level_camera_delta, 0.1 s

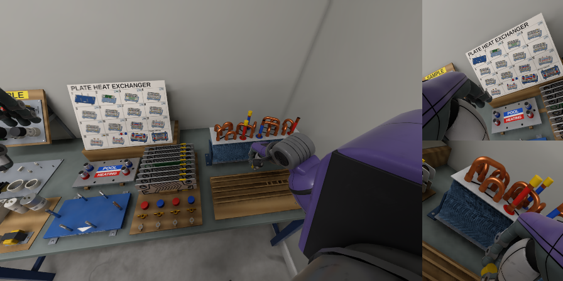R 165 454 336, 0 100 0, -12 0 99, 8, tips 15 35 124, 24 57 126, 6 59 125, -10 42 57. L -322 165 179, 0 100 0, 45 0 -89, 96, tips 15 12 123, 21 -106 124, 4 -106 125, -13 -107 122. Base. Head -27 44. Camera 609, 0 70 72, 100 0 0

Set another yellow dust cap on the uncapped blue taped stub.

R513463537501500500492t502513496i498492497m500493497r500501499 L500500500 B500500500
